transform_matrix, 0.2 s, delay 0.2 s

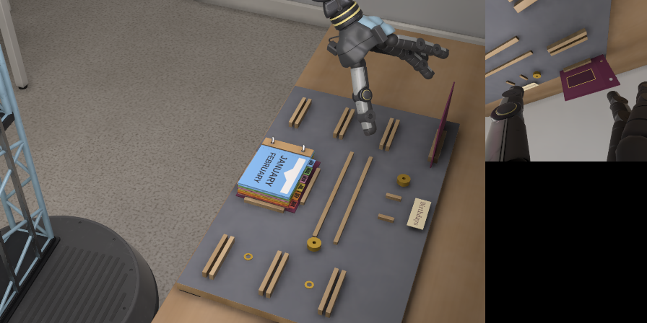R 837 189 150, 63 -16 -76, 48 85 22, 152, tips 0 -93 176, 30 125 157, 0 91 178, -30 125 157. Camera 867 -978 1002, -21 71 -67, 96 28 -1
matrix: -0.604 0.485 0.633 0.837 0.507 0.846 -0.165 0.189 -0.615 0.221 -0.756 0.150; gripper: 0.152; thumb: 0.000 -0.093 0.176; index: 0.030 0.125 0.157; middle: 0.000 0.091 0.178; ring: -0.030 0.125 0.157

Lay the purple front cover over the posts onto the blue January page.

matrix: -0.594 0.253 0.763 0.879 0.242 0.961 -0.131 0.210 -0.767 0.107 -0.633 0.162; middle: 0.000 0.090 0.178; ring: -0.030 0.124 0.157
